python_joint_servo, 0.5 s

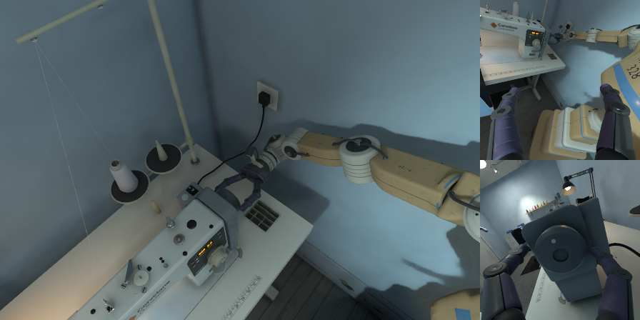R joints 38 57 -51 25 -17 85 161, 473 -511 186, 71 70 0, 64 -64 -43, 102, tips 0 -60 146, 0 59 147. L joints 95 61 -91 115 -29 37 -168, 356 111 344, -6 -91 -41, -89 -14 43, 126, tips 0 75 146, 0 -74 147. Torso joints 506. Camera 445 -114 920, -1 -58 -81, -100 8 -4
right.servo_j([0.669, 0.986, -0.889, 0.444, -0.304, 1.484, 2.805])
right.gripper.move(0.102)
right.move_thumb(0.000, -0.060, 0.146)
right.move_index(0.000, 0.059, 0.147)
left.servo_j([1.658, 1.061, -1.597, 2.009, -0.510, 0.641, -2.924])
left.gripper.move(0.126)
left.move_thumb(0.000, 0.075, 0.146)
left.move_index(0.000, -0.074, 0.147)
torso.move(0.506)

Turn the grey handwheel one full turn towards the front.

right.servo_j([0.688, 0.980, -0.907, 0.420, -0.334, 1.495, 2.771])
right.gripper.move(0.063)
right.move_thumb(0.000, -0.049, 0.146)
right.move_index(0.000, 0.041, 0.147)
left.servo_j([1.657, 1.062, -1.597, 2.009, -0.510, 0.640, -2.925])
